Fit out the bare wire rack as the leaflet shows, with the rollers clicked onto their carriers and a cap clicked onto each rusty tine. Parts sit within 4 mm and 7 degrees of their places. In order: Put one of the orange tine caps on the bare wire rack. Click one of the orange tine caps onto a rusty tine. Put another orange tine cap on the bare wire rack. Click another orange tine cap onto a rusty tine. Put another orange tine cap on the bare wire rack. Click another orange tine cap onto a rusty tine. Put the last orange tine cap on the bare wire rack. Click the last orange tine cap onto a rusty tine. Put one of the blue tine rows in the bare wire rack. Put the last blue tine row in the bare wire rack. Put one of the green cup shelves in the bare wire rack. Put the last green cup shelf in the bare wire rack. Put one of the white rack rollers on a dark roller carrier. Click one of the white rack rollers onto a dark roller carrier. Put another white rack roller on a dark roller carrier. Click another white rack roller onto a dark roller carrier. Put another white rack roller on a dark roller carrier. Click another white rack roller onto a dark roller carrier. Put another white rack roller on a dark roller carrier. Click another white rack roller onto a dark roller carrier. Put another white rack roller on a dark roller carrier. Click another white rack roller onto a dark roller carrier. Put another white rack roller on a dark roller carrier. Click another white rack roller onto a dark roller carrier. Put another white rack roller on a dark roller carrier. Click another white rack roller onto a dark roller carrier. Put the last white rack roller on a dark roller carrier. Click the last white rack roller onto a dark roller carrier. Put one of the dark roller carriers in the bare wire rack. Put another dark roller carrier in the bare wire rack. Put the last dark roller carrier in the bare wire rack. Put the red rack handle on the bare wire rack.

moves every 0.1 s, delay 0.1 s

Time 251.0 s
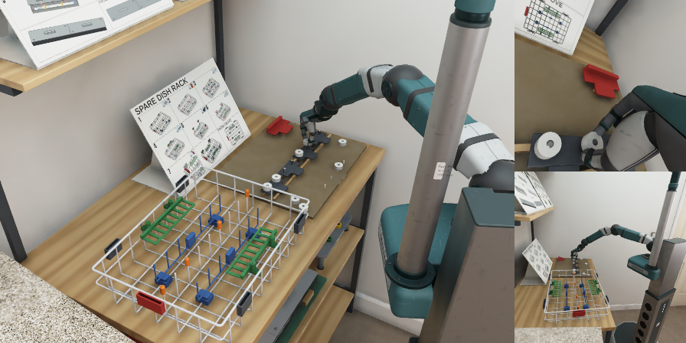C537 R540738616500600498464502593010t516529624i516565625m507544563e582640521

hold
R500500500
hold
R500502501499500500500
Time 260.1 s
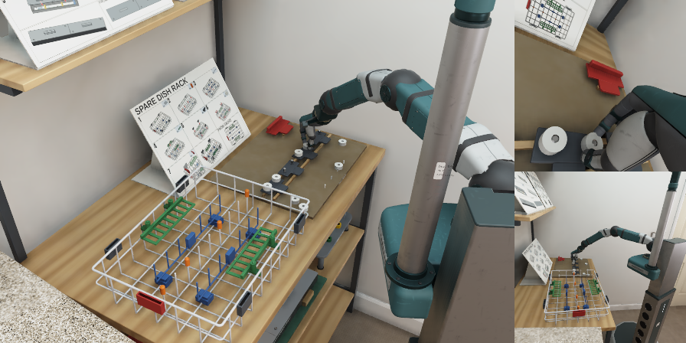C537 R540741616500600498464502593010t515529624i515564625m507544570e582643521

R500499500
R500497500m500500497
R500495500
R500494500m500500497
R500494500
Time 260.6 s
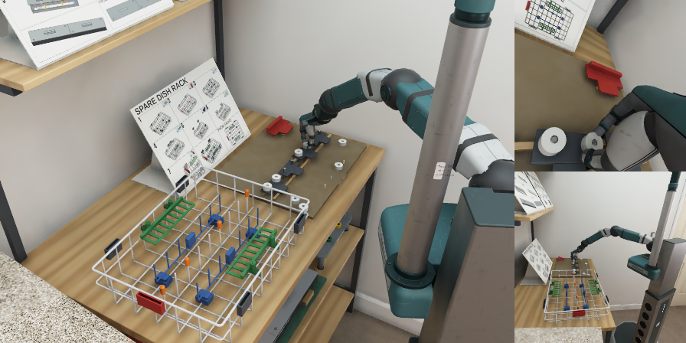C537 R540740616500600498464502593010t515529624i515564625m507544566e582643521

Rm500500497
hold
hold
hold
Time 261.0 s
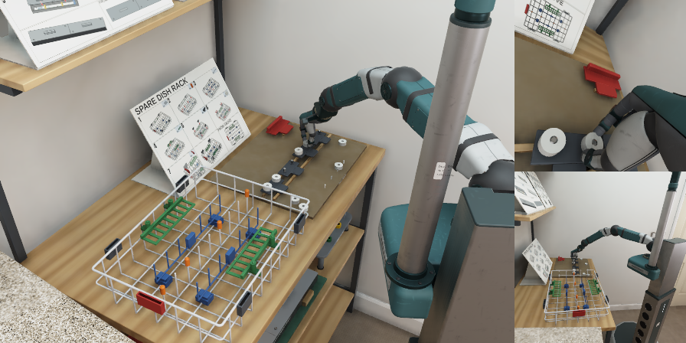C537 R540739616500600498464502593010t515529624i515564625m507544563e582642521

R500504499
R500507499
R500506500
hold
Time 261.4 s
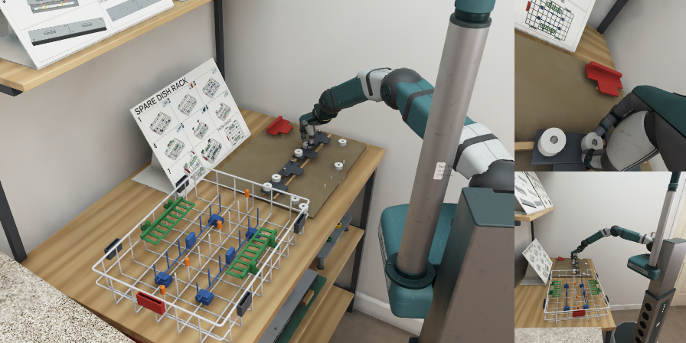C537 R540741616500600498464502593010t515529624i515564625m507544563e582643521

hold
hold
Rt500506499i501494499
Rt499500500i500499500
Rt500498500i500502500
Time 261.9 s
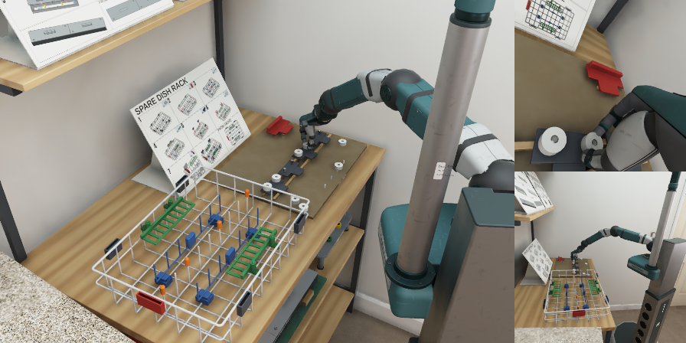C537 R540741616500600498464502593010t515529624i515565626m507544563e582643521

Rt500496500i500504500
Rt500494500i500507500m500500503
Rm500499506
Ri500503500m500500507
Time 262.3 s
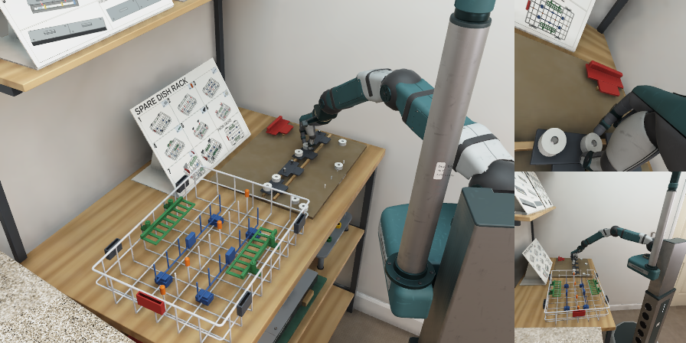C537 R540741616500600498464502593017t515525625i515569626m507544563e582643521

Rt500499500m500500506
Rm500500505
Rm499500504
hold
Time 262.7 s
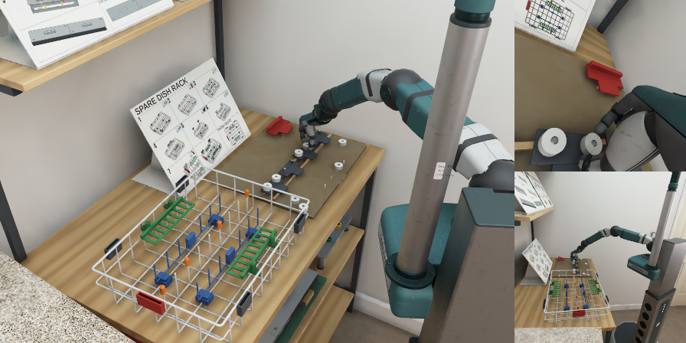C537 R540741616500600498464502593021t515522625i515572626m507543571e582643521

hold
R504490501500501500500m500500501
R510481504
R523483509500503500500
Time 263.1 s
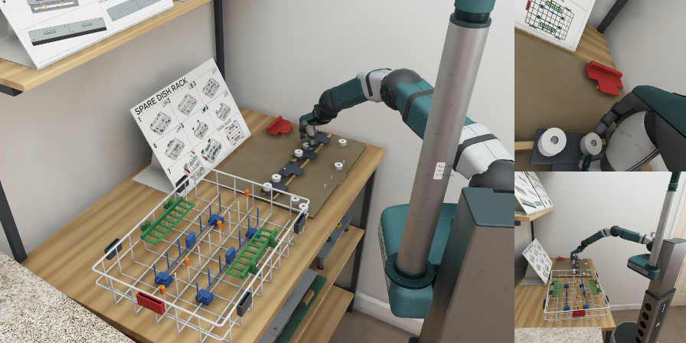C537 R540740616500600498465502593021t515522625i516572626m506543574e582642521

R535494514501505500500
R542502516501507500500
R544504516501507500500
R544503514501506500500
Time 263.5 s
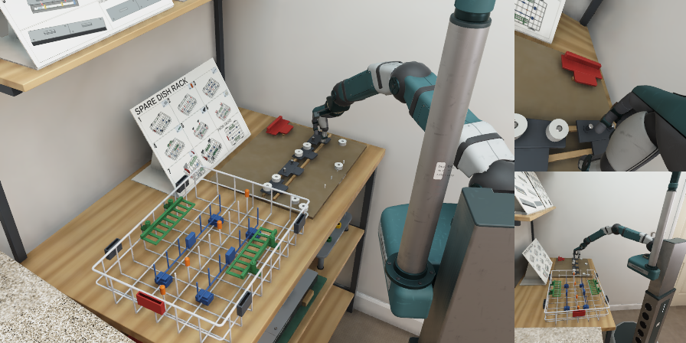C537 R552736621500600499471501596021t515522625i516572626m506543574e588639522

R541503513501506500500
R536503511500505500500
R530503508500504500500
R518501504
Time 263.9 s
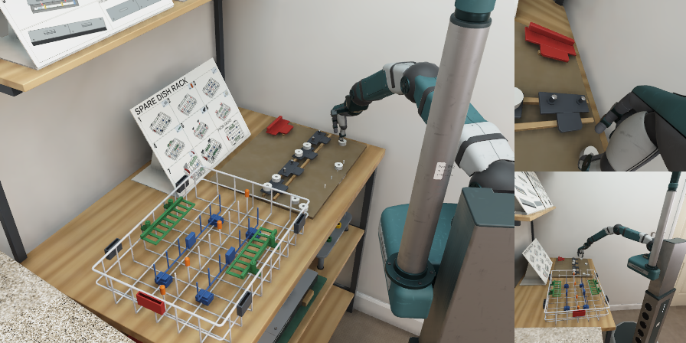C537 R569738627500600500479500598021t515522625i516572626m506543574e595641525

R507500501
hold
R501500501500500500500
hold
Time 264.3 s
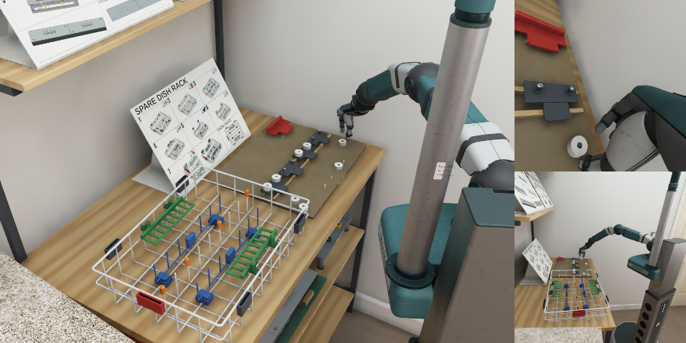C537 R573738628500600500481500598021t515522625i516572626m506543574e597641525

hold
R497507499
R494514499501499500500
R495519499
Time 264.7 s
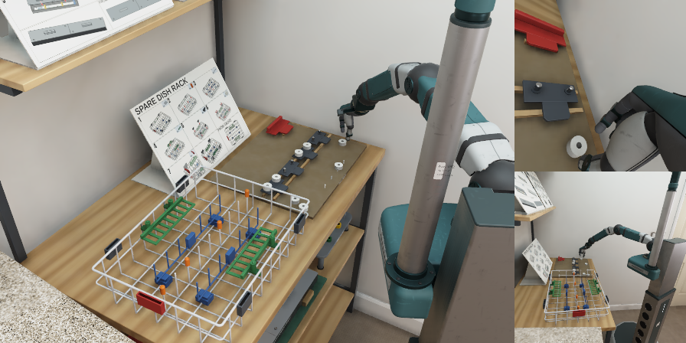C537 R573739628500600500481500598021t515522625i516572626m506543574e597642525

R497517499
R499510500500500500500
hold
R500500500
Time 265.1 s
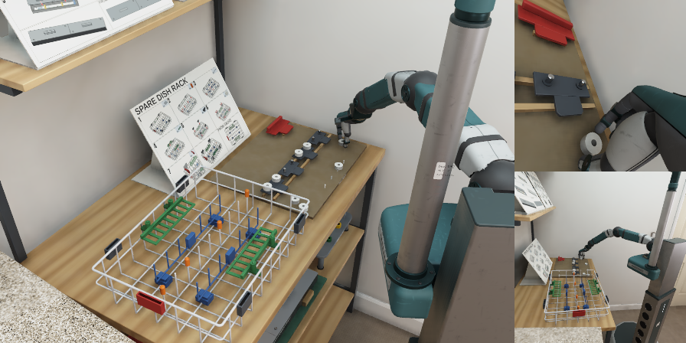C537 R572745627500600500480500598021t515522625i516572626m506543574e596647526

hold
R500500500t500506500i499493500
hold
Rt500505500i500493500
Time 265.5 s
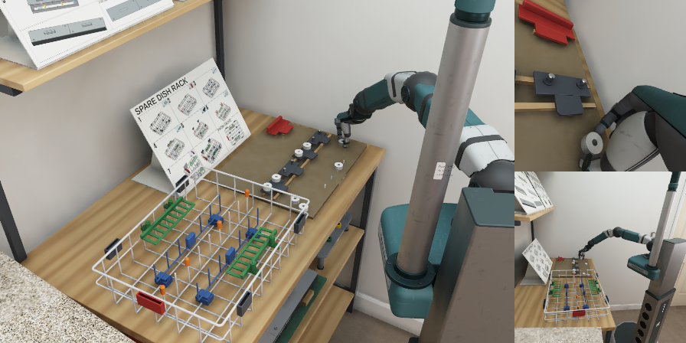C537 R572745628500600501480499598017t515524625i515569626m506543574e596647526

Rt500505500i501492500
Rt500502500i500495499
Rt501507498i501491497m500500498
Rt501512496i502487495m500500497
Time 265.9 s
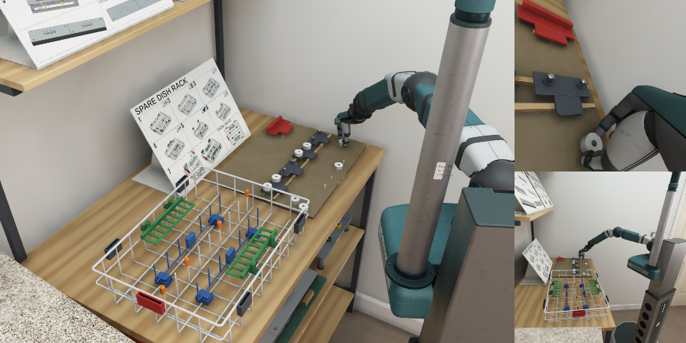C537 R572745628500600501480499598012t515526625i515565626m506543574e596647526

Rt501515496i502487496m500500497
Rt502515496m500500497
Rm500500497
Rm500500497
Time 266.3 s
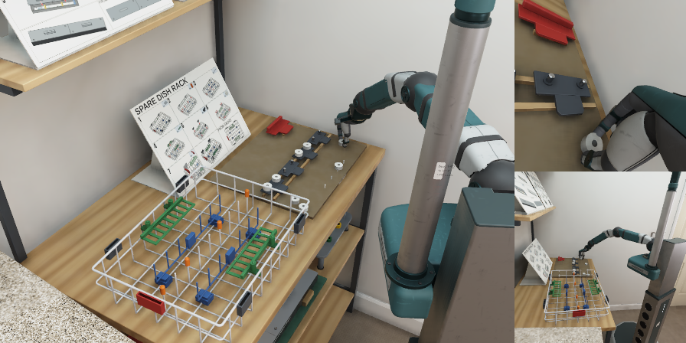C537 R572745628500600500480500598011t514528624i515563625m506544571e596647526

Ri502487496m500500497
hold
R500498500m500500497
R498487500
R494477500500499500500m500500497
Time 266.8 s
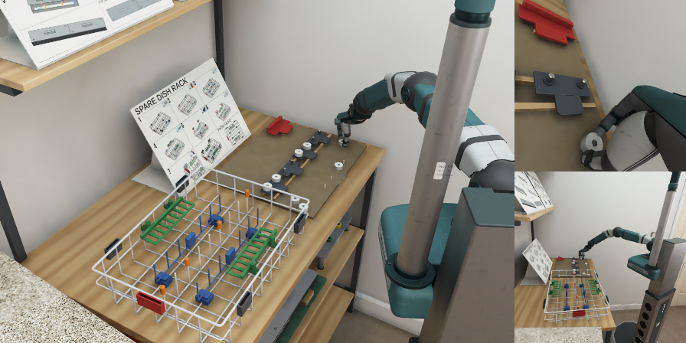C537 R572745628500600500480500598011t515528624i515563625m506544567e596647526

R478475501500497500500
R461480501500494500500
R450485501500493500500m500501498
R450489500500493500500
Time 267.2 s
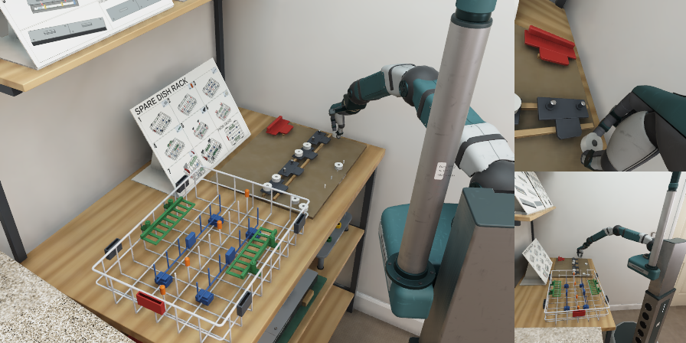C537 R563736628500600501476499597011t515528624i515563625m506544564e593643524

R461500499500494500500
R475511498
R488511499
R495505500
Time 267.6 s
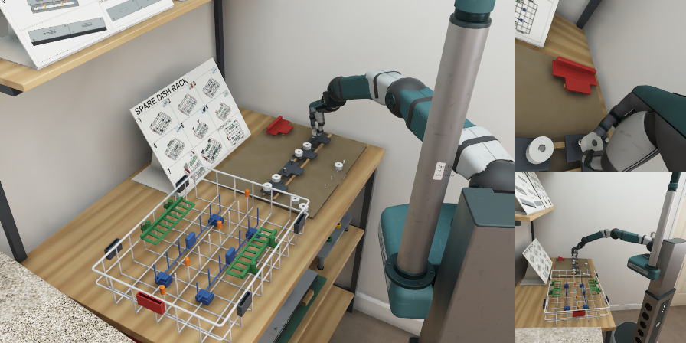C537 R548735628500600500468500595011t515528624i515563625m506545562e586651523

R498500500501500500500
hold
hold
R500499500500500500500
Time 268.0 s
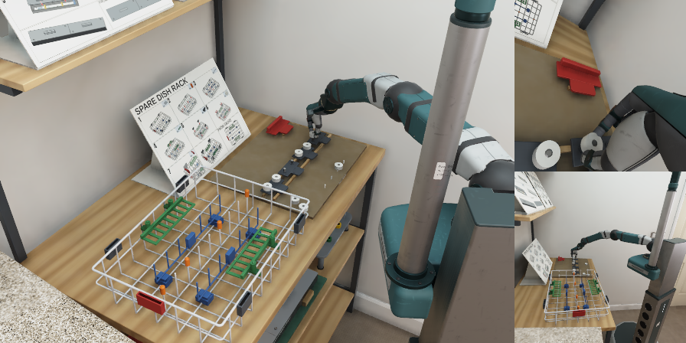C537 R546737628500600501468499595011t515528624i515563625m506545562e585652523

hold
R501500500
R501501501498501500500
R501501503497502501500
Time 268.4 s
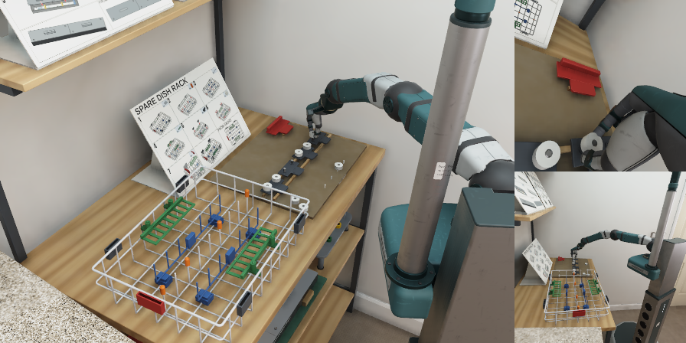C537 R546737628500600501468499595011t515528624i515563625m506545562e585652523

R500502503497503501500
R500501502498502501500
hold
hold
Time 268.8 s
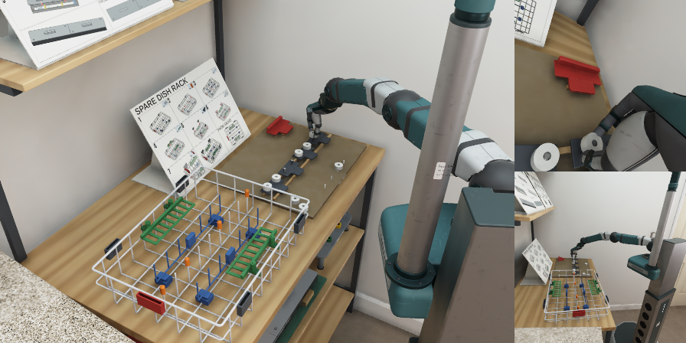C537 R546738629499600497471503596011t515528624i515563625m506545562e586658523

hold
R501502500499500500500
R501504500499501500500t504514496i502488496
R501505500
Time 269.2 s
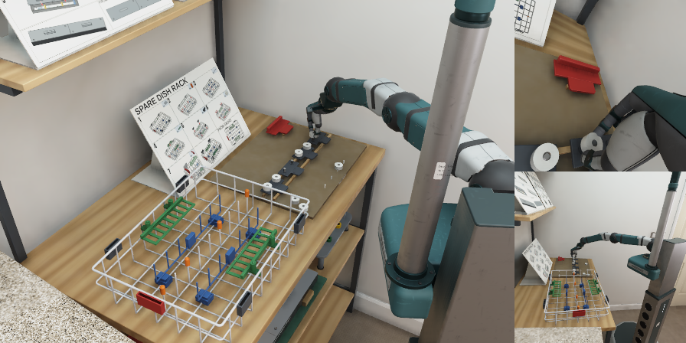C537 R546738629499600496471503596011t515528624i515563625m506545562e586659523

R500504500
R500505500
R500505500t501513497
hold
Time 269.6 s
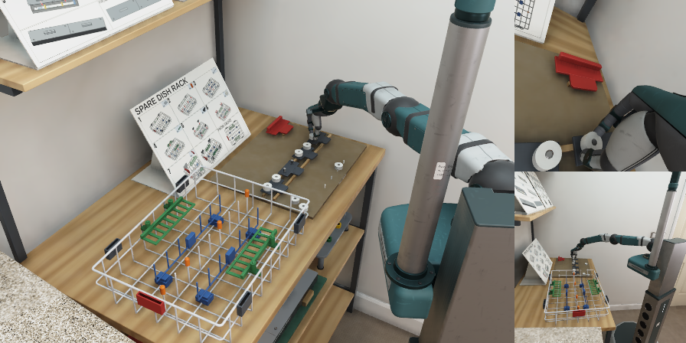C537 R546740629499600496472504596011t517528624i515564625m506545562e586662523

hold
hold
R500501500t501507498i501493498
R500502500t501500500i500500501
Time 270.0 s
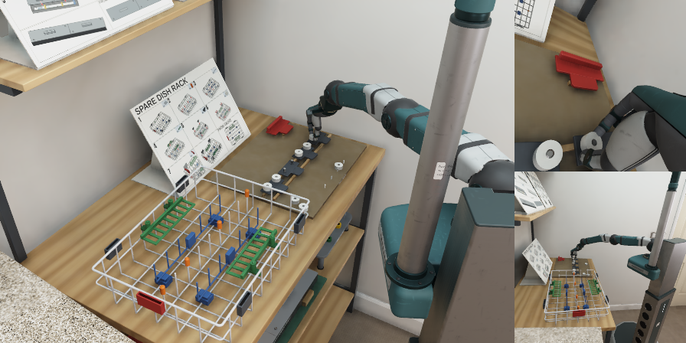C537 R546740629498600496472504596011t516528624i515564625m506545562e586663523

R501500500t500498500i500502500
R500497500501500500500t500496500i500504500
R500494499503500501500
R499492497505500502500m500500501
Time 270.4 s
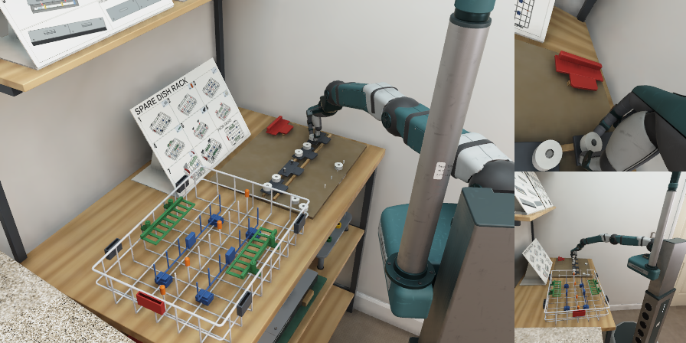C537 R546740629498600497472503596016t516525624i515567626m506545562e586662523

R500493497t499500500i500502500m500499505
Rt499500500m500498507
Rm500498507
Rm500500503
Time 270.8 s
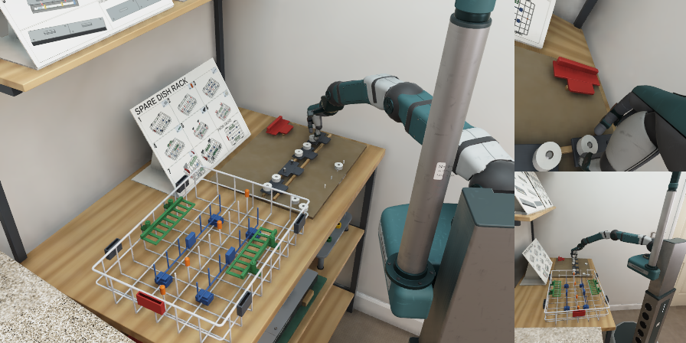C537 R546738628497600501472498596017t516524624i515570626m506543568e586653523

Rt499506500i500493500m500501505
Rt500512500i501487500
Rt500512500
Rt500505499i500494498
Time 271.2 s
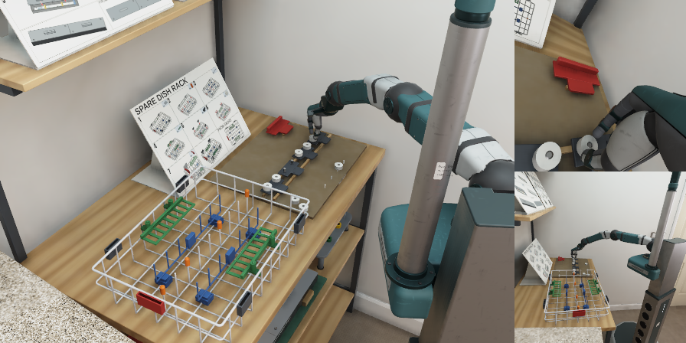C537 R546738628497600501472498596006t515531624i516561626m506543573e586653523

Rt501515495i502484494m500500498
Rt500503499i501495499m500500501
Rt501513496i502487496m500500498
Rt502515494i503486494m500500497
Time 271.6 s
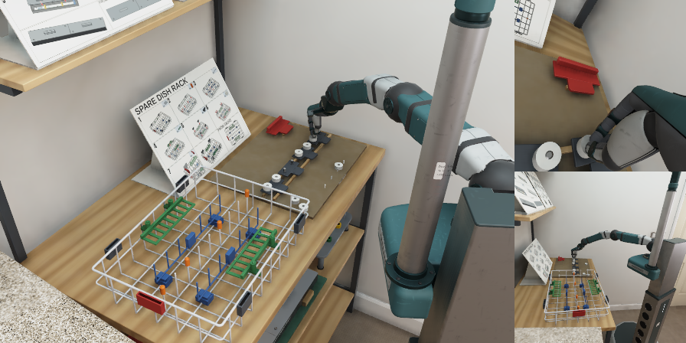C537 R546738628497600501472498596000t516539623i517552624m506543573e586653523

Rt500497502i499506502m500500501
hold
hold
hold
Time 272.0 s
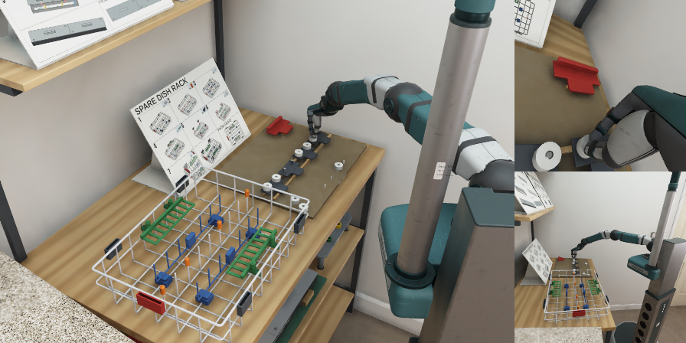C537 R546738628497600501472498596000t516538624i517556625m506543574e586653523

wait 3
R500501500
R500502500
R500504500
R500506499
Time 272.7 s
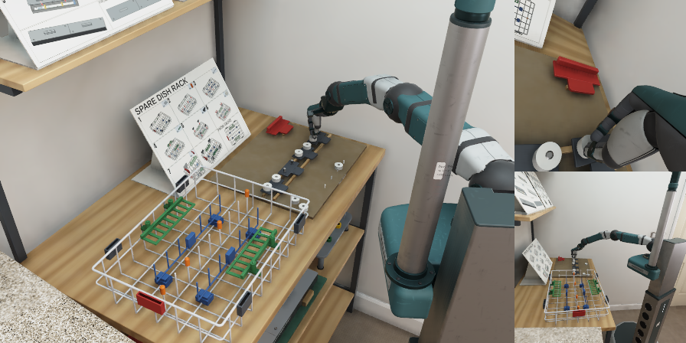C537 R546738628497600501472498596000t515537625i516557626m506543574e586653523

R500508499
R500511499
R501513499t500501499
R501515499
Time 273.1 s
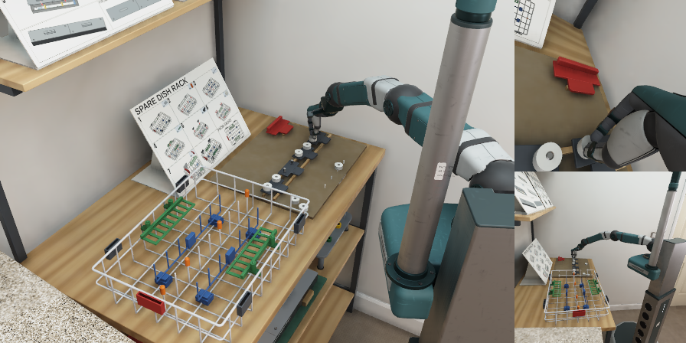C537 R546739628496600502472497596000t515536625i516556625m506543574e586654523

hold
hold
R501510498
R501505498t500503500i500502501
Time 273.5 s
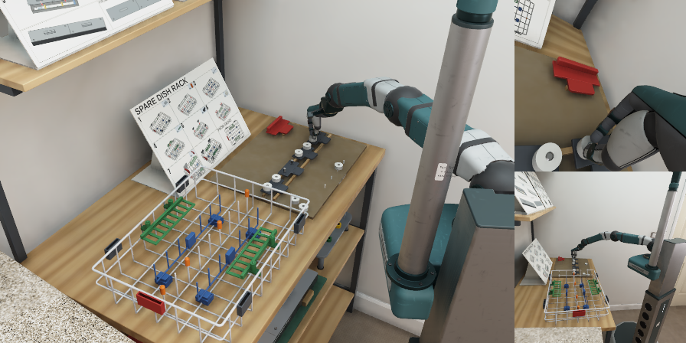C537 R546739628496600502472497596000t515535624i516556625m506543574e586655523

R501501499i500501500
R501498499t501506498i501495498m500500499
Rt501509497i502490497m500500497
Rt500507498i501493498
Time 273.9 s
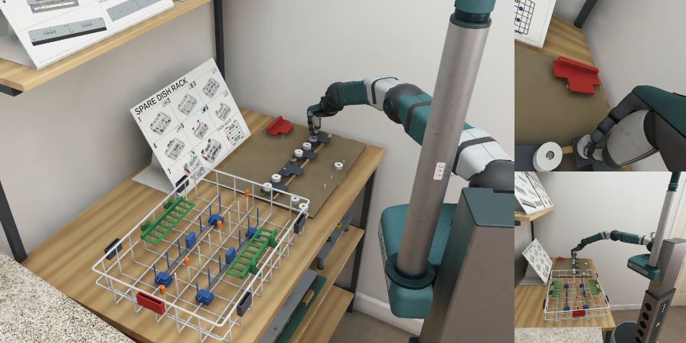C537 R546739628497600501472498596000t515538624i516556625m506543574e586653523

Rt499496501i499504501m500500501
R500499500t499496501i499505501
Ri499504501
hold
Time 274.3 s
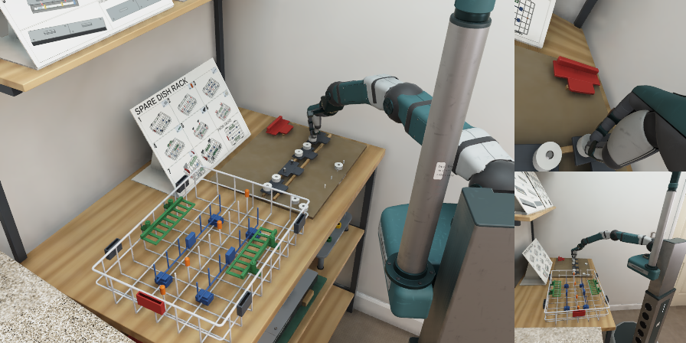C537 R546738628497600501472498596000t515538624i516555625m506543573e586653523

R499500501499499499500t500487500i499513500
R499500502497499498500t500485500i499515500
R499500502496499498500
hold
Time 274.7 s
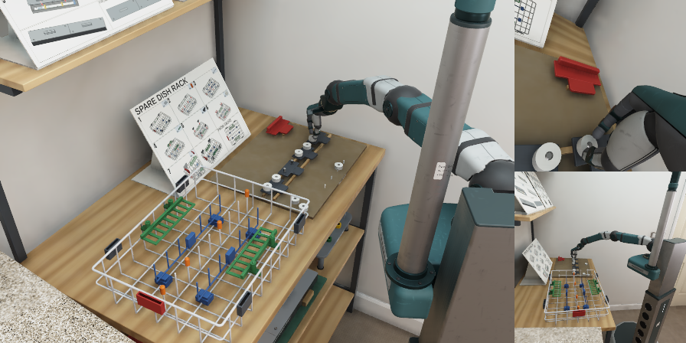C537 R546738628498600499471501596011t515528624i515566625m506544574e586656523

hold
hold
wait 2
R500501500
R500502500
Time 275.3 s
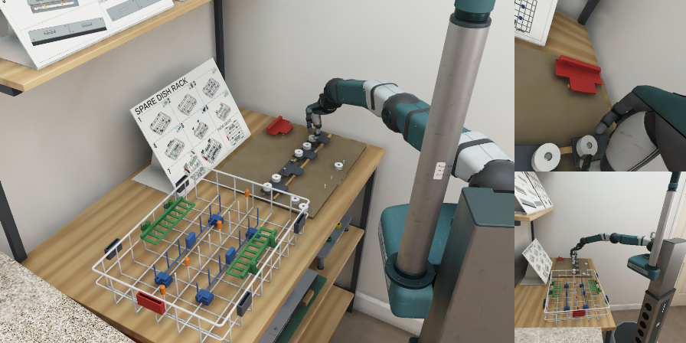C537 R546738629499600497471503596020t515522624i515572625m506544574e586660523

R500504500
R500506500
R500507500
R500507500
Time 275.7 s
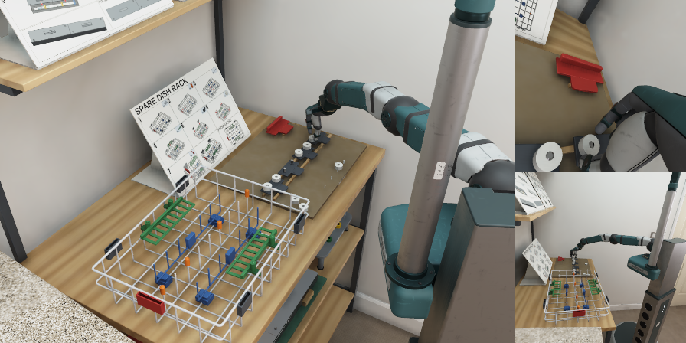C537 R546740629499600497471503596020t515522624i515572625m506544574e586662523

R500504500
hold
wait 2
Rt500504500i500495500
hold
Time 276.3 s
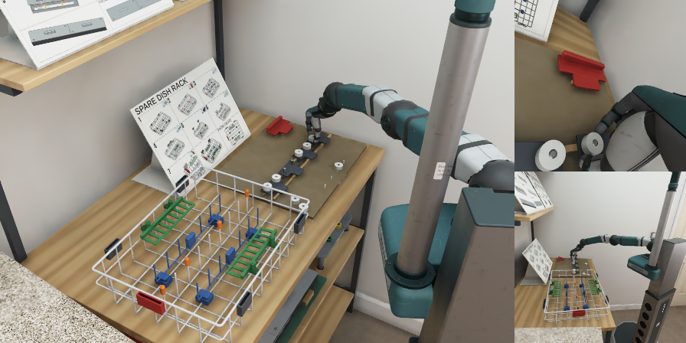C537 R546742629499600497471503596020t515522624i515572625m506544574e586664523

Rt500504500i500495500
Rt500504500i500495500
Ri500495500
Rt500499500i500499500
